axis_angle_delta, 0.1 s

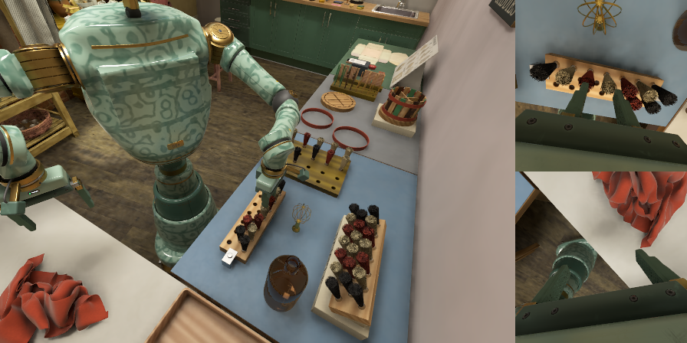R 312 -341 207, 1 0 -100, 0 -100 0, 110. L 506 156 135, 1 0 -100, 44 -90 0, 42. Base. Camera 827 -158 710, -54 44 -72, 57 82 6

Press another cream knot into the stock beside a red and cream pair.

right position: 0.0 -0.1 0.0
left position: -0.3 5.6 -0.2; rotation: 0.56 0.82 -0.02 0.3
base: 0.0 0.0 0.0
